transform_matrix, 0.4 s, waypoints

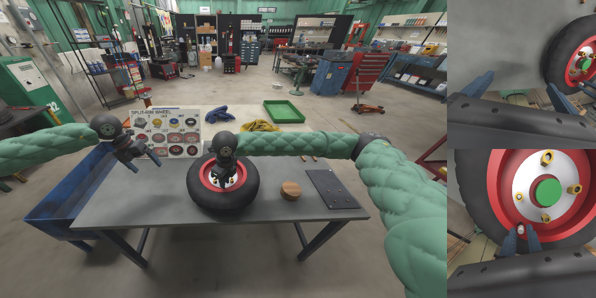R 546 -25 915, 0 0 -100, 77 -63 0, 21. L 603 302 968, 0 -34 -94, -6 -94 34, 110. Base. Camera 147 -1 1427, 77 -4 -63, -5 -100 0
right matrix: 0.634 0.774 0.000 0.546 0.774 -0.634 -0.001 -0.025 -0.001 0.000 -1.000 0.915; gripper: 0.021
left matrix: 0.998 -0.058 -0.001 0.603 -0.055 -0.939 -0.338 0.302 0.018 0.338 -0.941 0.968; gripper: 0.110
base: 0.000 0.000 0.000

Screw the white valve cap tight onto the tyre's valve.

right matrix: 0.424 0.906 -0.002 0.547 0.906 -0.424 -0.002 -0.025 -0.002 -0.001 -1.000 0.915; gripper: 0.009
left matrix: 0.998 -0.058 -0.001 0.603 -0.055 -0.940 -0.337 0.303 0.018 0.337 -0.941 0.968
